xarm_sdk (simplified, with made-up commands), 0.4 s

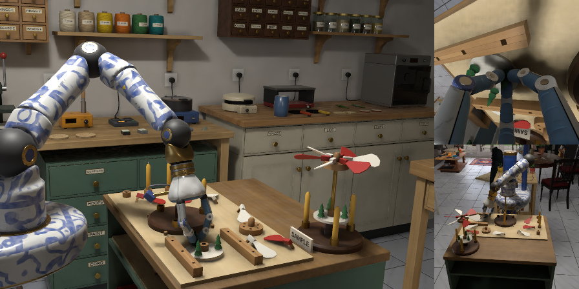R 450 -155 40, 8 -33 -94, 76 63 -16, 7, tips 0 -12 146, 9 5 146, -10 6 146. Base. Camera 0 -1167 519, 43 87 -22, 90 -44 4
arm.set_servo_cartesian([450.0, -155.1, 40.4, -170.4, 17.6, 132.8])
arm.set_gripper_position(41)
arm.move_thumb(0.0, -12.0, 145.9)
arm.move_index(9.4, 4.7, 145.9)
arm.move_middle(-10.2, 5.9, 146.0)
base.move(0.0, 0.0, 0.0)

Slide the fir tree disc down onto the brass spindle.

arm.set_servo_cartesian([450.0, -155.2, 40.5, -170.4, 17.6, 132.8])
arm.set_gripper_position(0)
arm.move_thumb(0.0, -4.0, 142.1)
arm.move_index(-1.4, -0.8, 141.0)
arm.move_middle(0.5, -0.7, 140.4)
base.move(0.0, 0.1, 0.0)
